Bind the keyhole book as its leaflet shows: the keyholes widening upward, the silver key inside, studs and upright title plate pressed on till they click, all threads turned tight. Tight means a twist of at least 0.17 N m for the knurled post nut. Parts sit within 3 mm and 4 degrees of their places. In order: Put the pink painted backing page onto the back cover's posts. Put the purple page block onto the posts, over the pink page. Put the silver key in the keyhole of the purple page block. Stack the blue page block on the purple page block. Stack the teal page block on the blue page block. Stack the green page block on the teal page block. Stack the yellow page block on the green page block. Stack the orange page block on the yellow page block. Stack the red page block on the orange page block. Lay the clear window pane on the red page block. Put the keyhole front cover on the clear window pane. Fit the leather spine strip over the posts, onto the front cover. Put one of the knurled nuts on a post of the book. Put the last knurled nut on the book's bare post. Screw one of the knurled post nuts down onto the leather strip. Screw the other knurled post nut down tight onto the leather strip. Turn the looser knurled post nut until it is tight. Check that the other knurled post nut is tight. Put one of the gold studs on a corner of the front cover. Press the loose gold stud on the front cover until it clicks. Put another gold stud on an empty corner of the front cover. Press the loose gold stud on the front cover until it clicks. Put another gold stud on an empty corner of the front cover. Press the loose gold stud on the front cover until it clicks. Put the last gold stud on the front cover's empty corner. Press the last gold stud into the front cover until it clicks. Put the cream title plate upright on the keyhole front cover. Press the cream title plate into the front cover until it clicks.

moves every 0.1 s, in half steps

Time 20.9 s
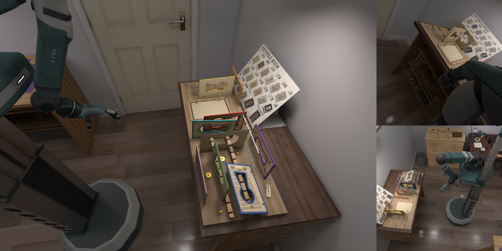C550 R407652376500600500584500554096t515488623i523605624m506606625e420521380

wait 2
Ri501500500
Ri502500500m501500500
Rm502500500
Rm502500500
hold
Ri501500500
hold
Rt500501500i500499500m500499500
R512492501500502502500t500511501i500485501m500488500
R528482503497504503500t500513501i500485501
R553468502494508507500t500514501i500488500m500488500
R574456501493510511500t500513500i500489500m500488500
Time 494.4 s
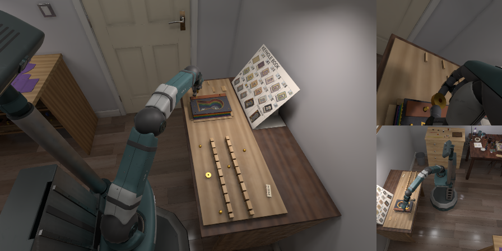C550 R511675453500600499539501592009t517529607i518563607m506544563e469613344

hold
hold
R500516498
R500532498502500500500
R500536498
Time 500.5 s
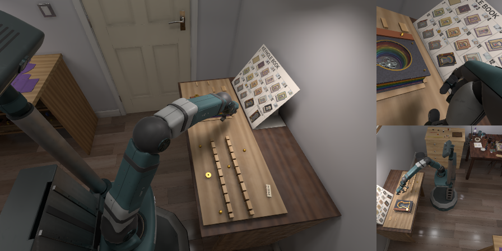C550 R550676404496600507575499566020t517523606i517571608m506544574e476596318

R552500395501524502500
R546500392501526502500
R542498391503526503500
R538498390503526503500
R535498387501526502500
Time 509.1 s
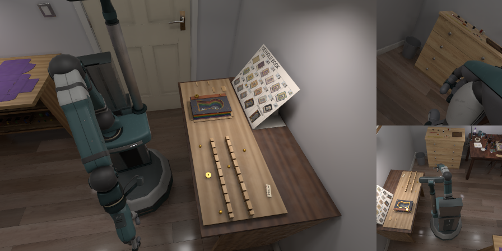C550 R458676279518598504522500402020t517523606i517571608m506544574e405584374

B500500554
R502500500 B500500563
R502500500 B500500570
B500500575
R500498502500500500500 B500500577
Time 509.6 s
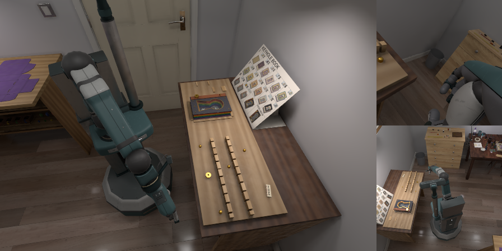C550 R487676299516598508544500410020t517523606i517571608m506544574e413584379

B500500577
B500500573
B500500567
B500500559
B500500549
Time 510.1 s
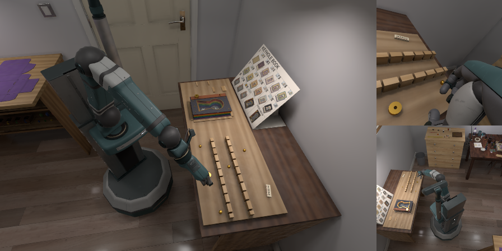C550 R513676328514598512566500425020t517523606i517571608m506544574e420584386

R500500498 B500500538
B500500525
hold
R499500498
hold
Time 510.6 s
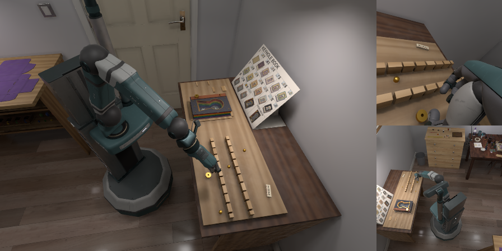C550 R519676338513598513572500430020t517523606i517571608m506544574e422584389

hold
hold
R503520497
R506540493
R508548494
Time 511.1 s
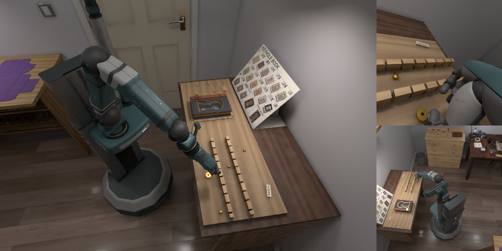C550 R519680337513598513571500430020t517523606i517571608m506544574e425585387

R505542495
R503526497
hold
R500500500
hold
R500502500
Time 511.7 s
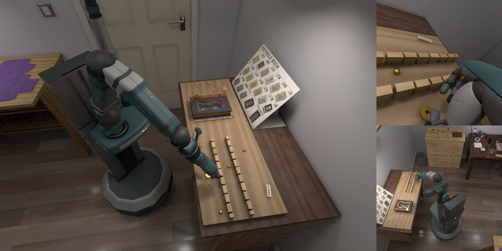C550 R520686336513598512571500430020t517523606i517571608m506544574e428586385

R500516500502502500500
R500530500
R500536500
R500534500
R498532500
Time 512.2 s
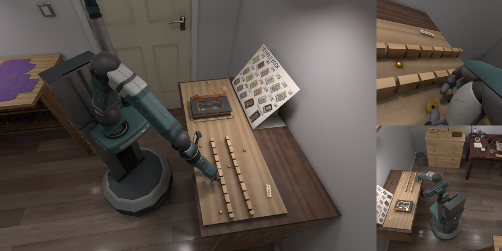C550 R520693336512598513571501429020t517523606i517571608m506544574e432588383

R500526500
R500522500
R500518500
R498512500
hold
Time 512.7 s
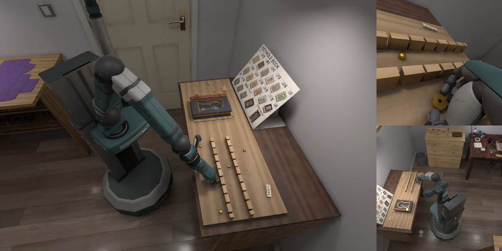C550 R520698336513598513571500429020t517523606i517571608m506544574e434589381

R500500500
Rt500505500i500495500
hold
Ri501495500
Rt500502500i501495500
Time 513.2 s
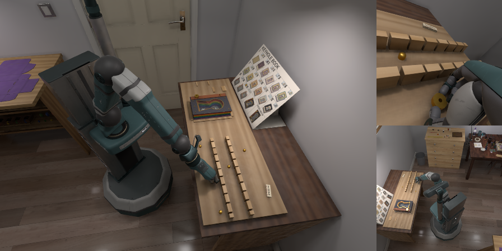C550 R520698336513598513571500429012t517527606i518565608m506544574e434589381

Rt500502500i500495500
Rt500499500i500499500
Rt500500499i500499498m500500499
Rt500502499i501497498m500500497
Rt500503499
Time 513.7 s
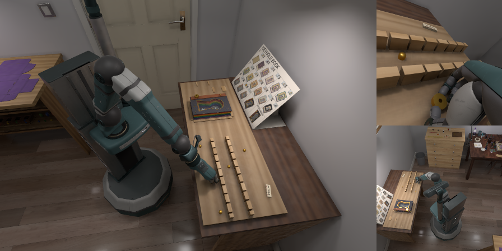C550 R520699336513598513571500429011t517528606i518563607m506544572e434589381

Rt500504499i500496499m500500497
Ri500495499m500500497
Rm500500497
Rm500500497
R500498500i501495498m500500497
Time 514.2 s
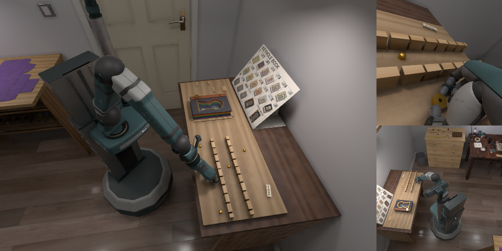C550 R520698336513598513571500429009t517529606i518563608m506544567e434589381

R500490500
R500482500m500500497
R500472500
R500466500
R503458505500498500500m500501498
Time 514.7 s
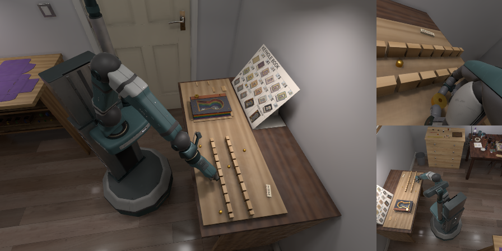C550 R520692336513598513571500429009t518530606i518563608m506544564e432588383

R509454513500496500500
R527464533500492500500
R542478557500486500500
R553488578500480500500
R557490590500478500500
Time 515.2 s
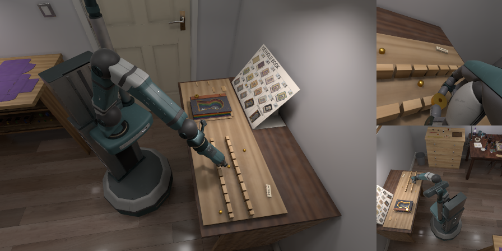C550 R530685350511598514579500439010t518530606i518563608m506545563e431587387

R554490595500478500500
R551490596500478500500
R546490601500478500500
R543492603502480499500
R539490606502480499500
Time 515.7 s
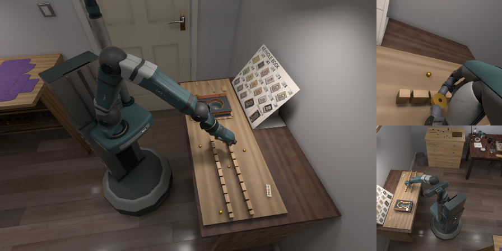C550 R542682375508598516589500455010t518530606i518563608m506545563e435588393

R536490607500478500500
R530490608500478500500
R526490609500480498500
R521490610502480499500
R517490611502480500500
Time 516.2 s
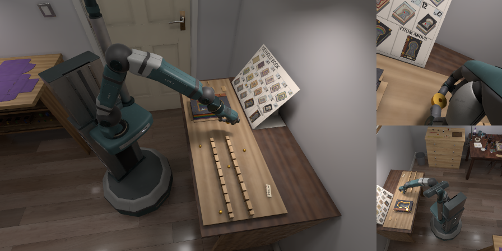C550 R548680403505598517596500474010t518530606i518563608m506545563e439589399

R512492612500480500500
R509490609500480498500
R505490610500480500500
R500490611500480500500
R494492612500480500500
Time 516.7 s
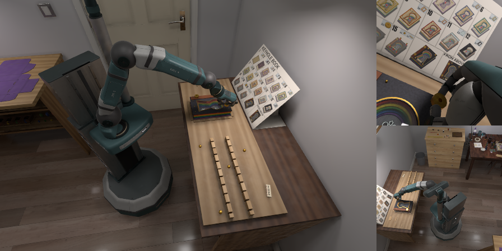C550 R550677431501598518600500493010t518530606i518563608m506545563e441590407

R492490611502480499500
R487490606502482500500
R485492599500482500500
R485494579500486500500
R489496555502490499500
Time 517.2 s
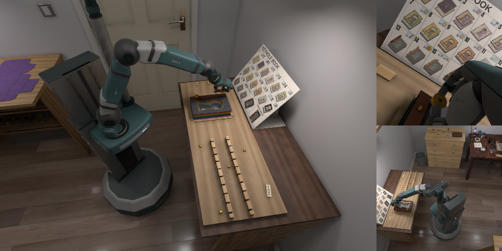C550 R547675455498598518600500508010t518530606i518563608m506545563e441591414

R493496529
R497498512500498500500
hold
hold
R497512503
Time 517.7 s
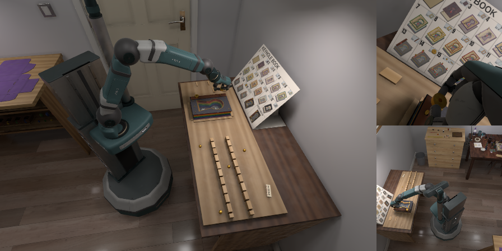C550 R546675457498598518600500509010t518530606i518563608m506545563e441591415

R495524503
R495530503
R495528503500500500500
R496522501
R498516500
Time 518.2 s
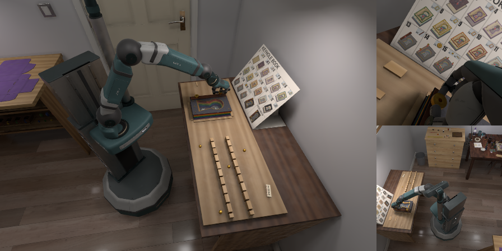C550 R545682458498598518600500510010t518530606i518563608m506545563e443592416

R500512500
R500510500
hold
hold
hold
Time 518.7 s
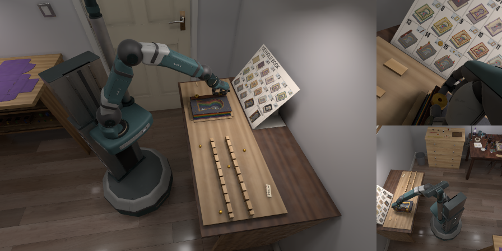C550 R545684458498598518600500510010t518530606i518563608m506545563e444593416

hold
Rt500501499i501497499
Rt501500500i500499500
Rt500498500i500502500
Rt499495501i499504500
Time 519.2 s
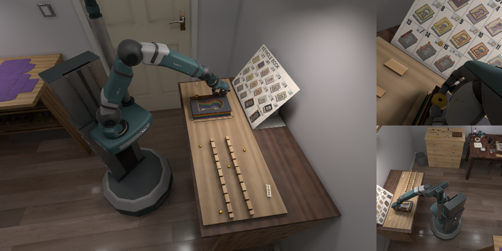C550 R545684458498598518600500510012t518528606i518565608m506545563e444593416

Rt499493500i499506499m500499503
Rt499496500m500499507
Rt500499500m500498507
Rm500500506
R500492500m500500505
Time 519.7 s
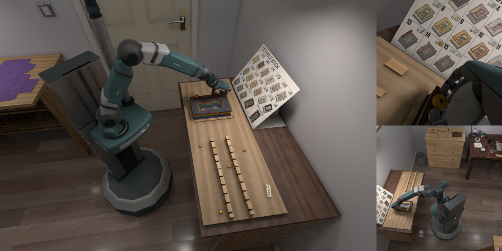C550 R545684458498598518600500510018t517523607i517570607m506543570e444593416

R500478500
R500466500
R500464500
R498474500m500500501
hold
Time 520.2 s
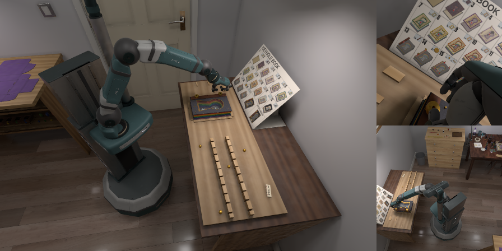C550 R545677458498598518600500510018t517524607i517570607m506543574e441591415

R500496500
hold
hold
Rt504502501i500503502m500500501
Rt525515503i499518509m499499515
Rt544534496i502546506m497529545
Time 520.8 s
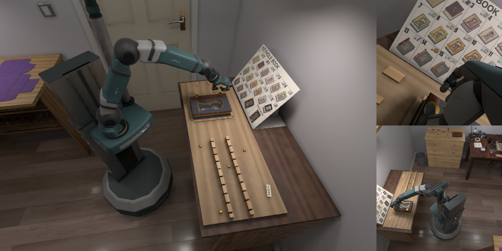C550 R545677458498598518600500510016t533532610i516583615m506542586e441591415

Rt544551482i504562490m497581543
Rt521558469i510549482m499601512
Rt494549470i508521487m501574485
Rt487530479i506508492
Rt494511491i502502498m501506495
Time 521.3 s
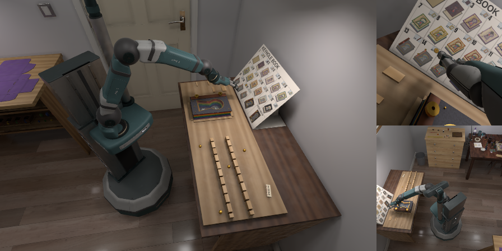C550 R545677458498598518600500510027t560602574i526641599m504647608e441591415

Rt498497505i502494506m500480511
Rt493488515i502485513m500424513
Rt483482518i502474518m501399475
Rt475482513i502480513m501425441
Rt482488506m501471447
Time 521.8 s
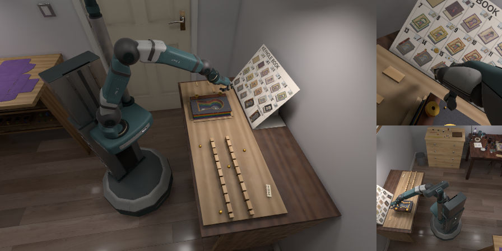C550 R545677458498598518600500510000t538583594i529616618m505540577e441591415

Rt490494502i500493504
Rt498497500i499495503m500500494
Rt499498501
R493498496498498500500t500498500
R482496490494494501500i500499500m500500499
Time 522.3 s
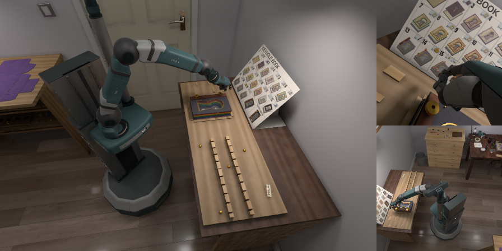C550 R544676457498598517599500511000t533578594i528610622m505540565e441591415

R465492481489488504500
R449488473485482505500
R439486469482480506500
R439484469482478506500
R448488475484480506500
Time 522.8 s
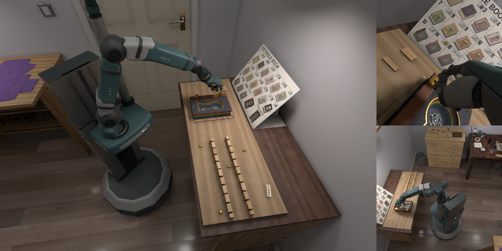C550 R530673449493600502596506527000t533578594i529610622m505540564e431586411

R461490481488486505500
R476494488493490504500
R489498495
hold
R500500500500500500500
hold
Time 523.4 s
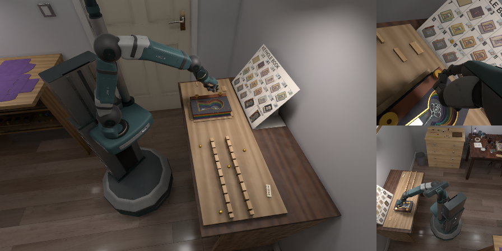C550 R525672447491600497594510532000t533578594i529610622m505540564e427585410

R500508500
R500524498
R500534498
R500530500
R504520507
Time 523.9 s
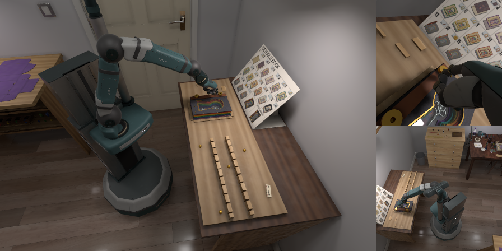C550 R526678447491600497594510532000t533578594i529610622m505540564e429585411

R514510518500498500500
R519502523500496500500
R513500522
R510500519500498500500
R513500515500498500500
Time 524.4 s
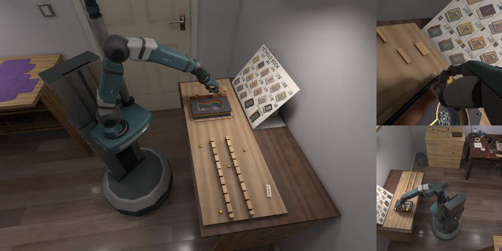C550 R529679452491599496593510534000t533578594i529607622m505540564e433587413

R514500510i501505498
R514500503i500503499
R515498499500502500500i500501500
R514500493
R513500487500504500500i500499500
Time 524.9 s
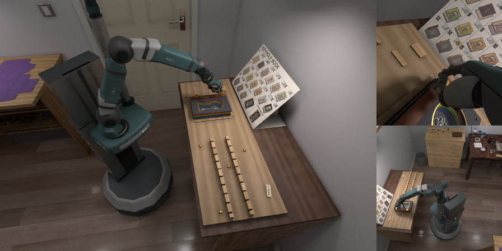C550 R533679452490599496594510534000t533578594i530611621m505540564e436589414

R510500484
R507500479500504500500i498499500
R504500474500506498500i497498501
R501498471
R496498472500506500500i496495502
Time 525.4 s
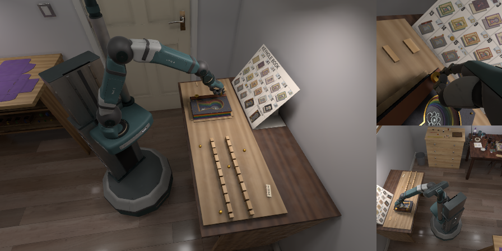C550 R534679448491600497595510531000t533578594i530615619m505540564e436588413

R491500477
R488500483i498493503
R486500490i499495502
R487500495i501500500
R485500501
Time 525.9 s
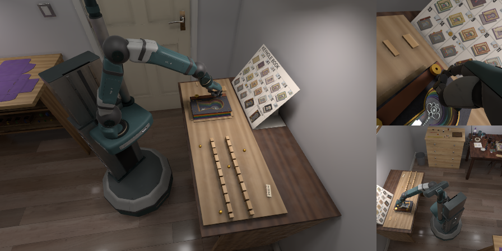C550 R531679445491600497595510529000t533578594i527608622m505540564e434587411

R484500506500498500500
R487498511500496500500
R490498516500496500500i502501500
R491500522500496500500
R494500527500494500500i504502499
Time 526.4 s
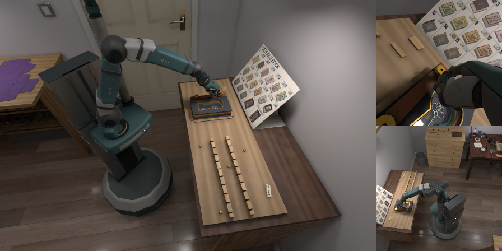C550 R528679447491600497595510531000t533578594i525606623m505540564e432586411

R499502531
R504502528500494500500i505505498
R509500523i505506498
R512500519500496500500i504508497
R514500511i501507497
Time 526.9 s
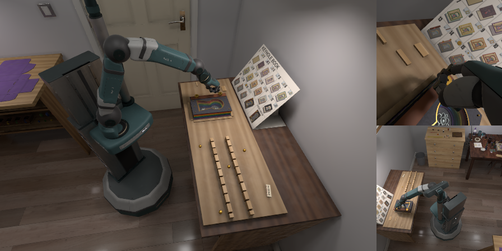C550 R530679453491600496593510535000t533578594i531610621m505540564e434587413

R514500503500500500500i499503499
R515498497500502500500i498500501
R514500493i498498501
R513500489500504500500
R510500484i498499500
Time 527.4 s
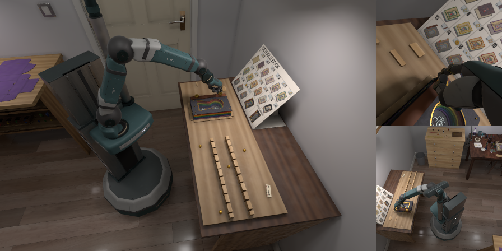C550 R533679452491599497594510533000t533578594i531611621m505540564e436589414

R507500477500506500500i497499501
R506500473i496498501
R501500471500506500500
R496500474
R491500477500504500500i497493503
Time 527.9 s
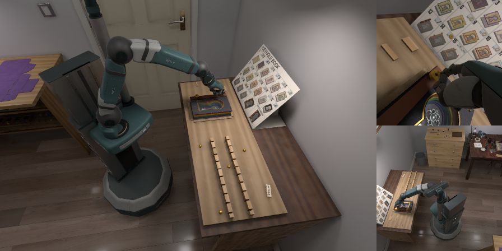C550 R534679447491600497595510530000t533578594i527613620m505540564e436588412

R488500483i498492503
R486500490i500495502
R487500495i502501500
R485500501i502503499
R484500506500498500500
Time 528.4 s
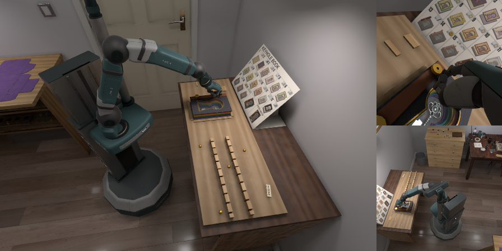C550 R530680445491600497595510529000t533578594i528609622m505540564e433587411

R487500511500496500500
R490500516500496500500i502501499
R492500517500496500500
R495500513i504502499
hold
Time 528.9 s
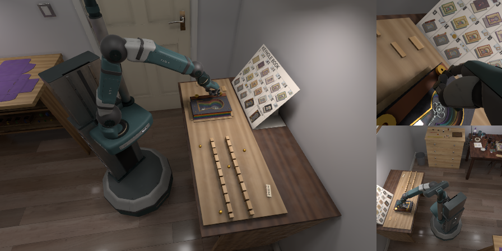C550 R528679447491600497595510531000t533578594i526607622m505540564e432586411

R498500508i505504499
Ri505504498
Ri505505498
Ri504506498
R502500511500498500500
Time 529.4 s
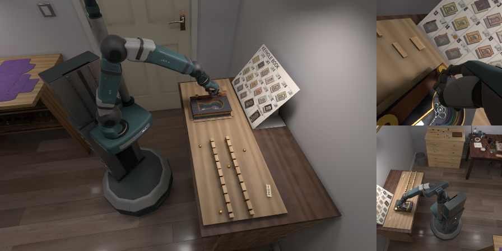C550 R528679447491600497594510531000t533578594i530607623m505540564e431586411

R502500519500496500500i502507497
R502500525500496500500i502506497
R506500526500496500500
R511500521500496500500i502510496
R513500515i500507497
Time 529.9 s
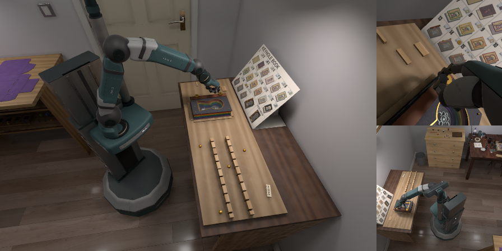C550 R529679452491599496593510534000t533578594i532613620m505540564e433587413

R513500507i498500500
R514500501i497496502
R515500495500502500500i498496502
R514500491
R511500486500504500500i499498501
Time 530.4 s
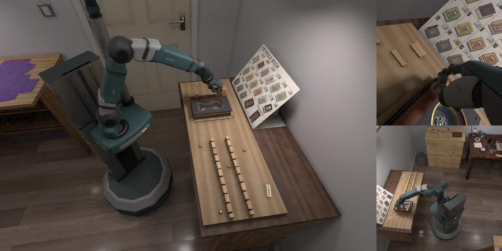C550 R533679452490599496594510534000t533578594i531611621m505540564e436589414

R509500481i498498501
R507500477500506500500
R505500472i496497501
R499500471500506500500i495495502
R494500474
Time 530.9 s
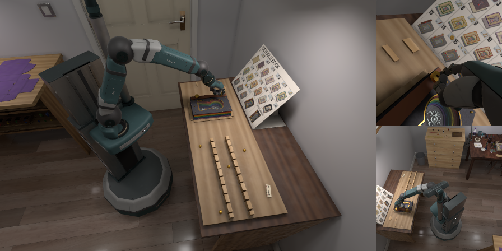C550 R534679447490599497595510530000t533578594i528614619m505540564e436589413

R489500477500504500500i497493503
R487500485i499492503
R485500492i501497501
R486500497i502501500
R485500503500498500500i502503499
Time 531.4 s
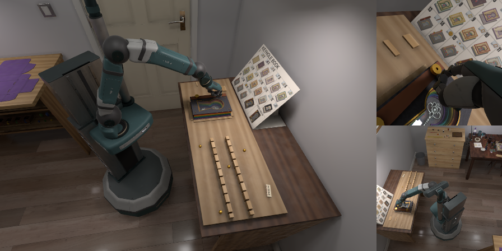C550 R531680445491600497595510529000t533578594i528608622m505540564e434587411

R486500507
R487498513500496500500
R490500518
R493500523500494500500i503502499
R495500528
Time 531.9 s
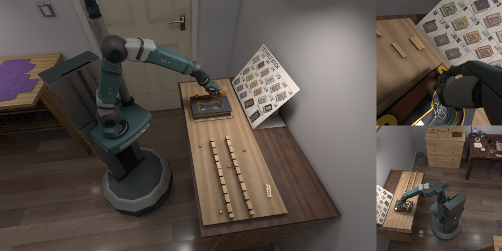C550 R528679448491600497594510532000t533578594i526606623m505540564e432586411

R499502529500494500500
R504500526i504506498
R509500521500496500500
R514500518i503508497
R514500510i500504498
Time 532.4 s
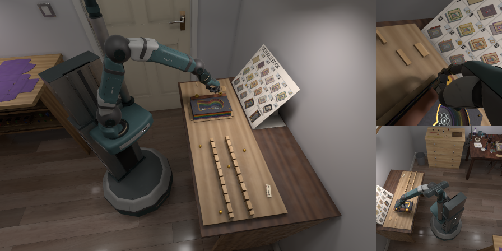C550 R530680453491599497593510535000t533578594i531612621m505540564e434588413

R514500501i499500500
R514500495500502500500i498498501
R514500491
R513500487500504500500i498498501
R511500480
